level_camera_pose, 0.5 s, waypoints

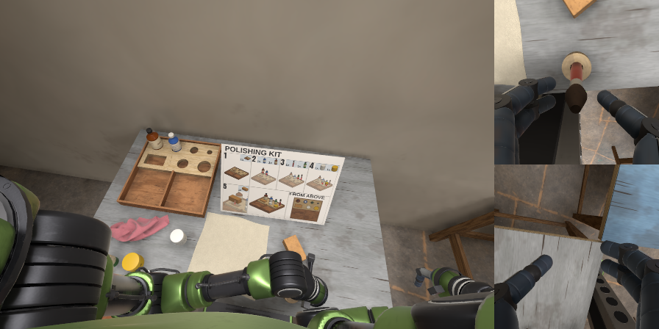R 500 726 12, 11 98 -15, 11 -16 -98, 53, tips 0 -36 146, 12 34 146, -12 34 146. L 150 750 29, -1 100 0, 94 1 -33, 46, tips 0 32 145, 12 -31 147, -12 -31 146. Base. Camera 887, 0 85 53, 100 0 0
R625682253511598485511484402053t500500500i500500500m500500500 L538688257499600500594501467046t500500500i500500500m500500500 B500500500

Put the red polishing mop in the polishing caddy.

L538697257500600500594500467046
